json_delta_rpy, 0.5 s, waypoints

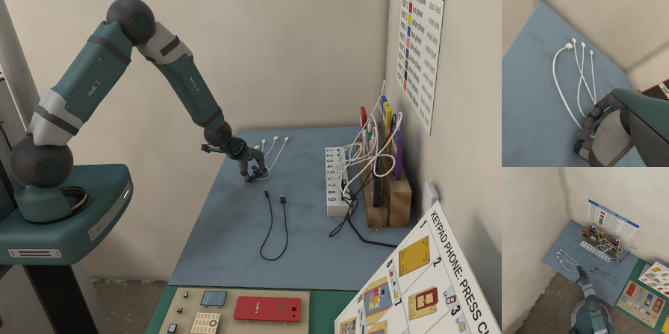R 416 408 -6, 8 -4 -100, 59 81 2, 0, tips 18 40 104, 20 54 105, 6 44 69. Base. Camera 611 -655 606, -17 87 -46, 99 13 -11

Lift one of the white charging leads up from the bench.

{"arm": {"position": {"x": -2.3, "y": -3.7, "z": 3.3}, "rotation": {"roll": -0.7, "pitch": 0.4, "yaw": 0.1}, "thumb": {"thumb_x": -0.1, "thumb_y": 2.3, "thumb_z": 0.1}, "index": {"index_x": -0.1, "index_y": -4.0, "index_z": 0.4}, "middle": {"middle_x": 0.0, "middle_y": 0.1, "middle_z": -5.8}}}
